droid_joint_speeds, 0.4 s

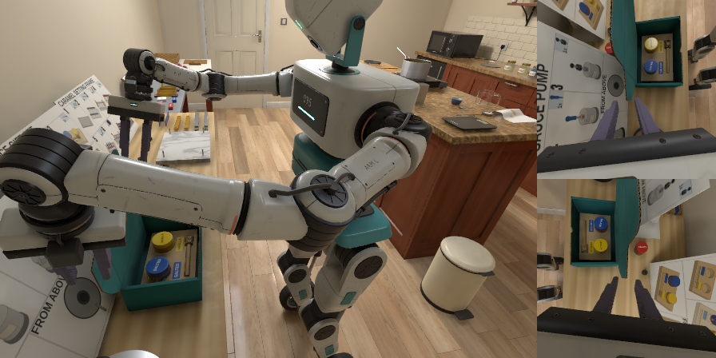R joints 81 26 -59 77 -103 93 -28, 599 -104 1060, 22 28 -93, 95 -29 14, 38. L joints 89 34 -67 49 -90 93 -73, 642 270 1057, 15 -32 -94, -99 -5 -14, 38. Torso joints 394. Base. Camera 470 652 1450, -28 -80 -54, -95 30 4

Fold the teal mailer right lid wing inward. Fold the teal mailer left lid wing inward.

[-0.17, 0.03, -0.07, 0.19, -0.08, -0.14, 0.11, 0.70, -0.21, 0.16, 0.00, 0.39, 0.01, -0.16, 0.20, 0.71, 0.000, 0.000, 0.000, 0.000]
